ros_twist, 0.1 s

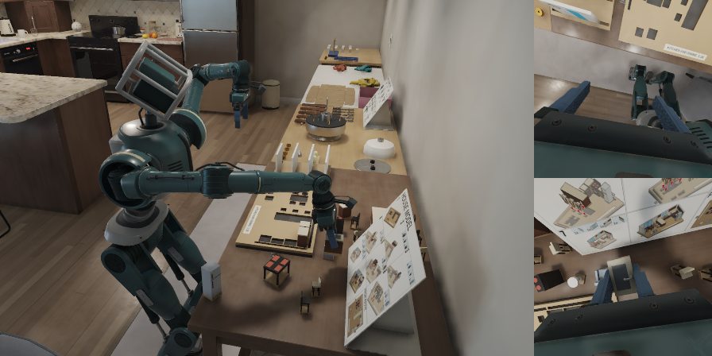R 675 -131 117, 31 1 -95, 1 -100 -1, 33. L 255 330 322, 0 0 -100, 0 -100 0, 110. Base. Camera 663 -1172 855, -17 87 -46, 98 20 1

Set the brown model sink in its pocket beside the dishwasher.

right_twist: {linear: {x: -0.057, y: 0.105, z: 0.134}, angular: {x: -0.11, y: 0.13, z: 0.80}}
right_gripper: {position: 0.028}
left_twist: {linear: {x: 0.000, y: 0.000, z: 0.000}, angular: {x: 0.00, y: 0.00, z: 0.00}}
left_gripper: {position: 0.110}
cmd_vel: {linear: {x: 0.000, y: 0.000}, angular: {z: 0.00}}
